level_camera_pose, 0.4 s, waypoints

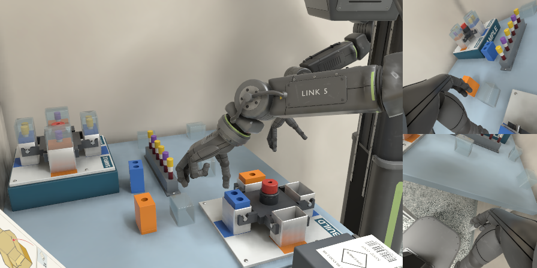R 272 449 1082, 38 90 -22, -92 39 0, 81, tips 13 -10 103, 18 89 104, 3 90 105, -11 90 102, -24 88 86. L 7 358 662, 0 100 1, 99 0 -17, 67, tips 13 1 105, 20 -79 106, 5 -79 105, -9 -34 54, -18 -34 49. Base. Camera 1287, 0 36 93, 100 0 0
R568612521538590478408539500081t500500500i500500500m500500500r500500500l500500500 L502589416500600501599500483067t500500500i500500500m500500500r500500500l500500500 B500500500

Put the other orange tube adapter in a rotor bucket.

L486589416500600501579501439067r500501502
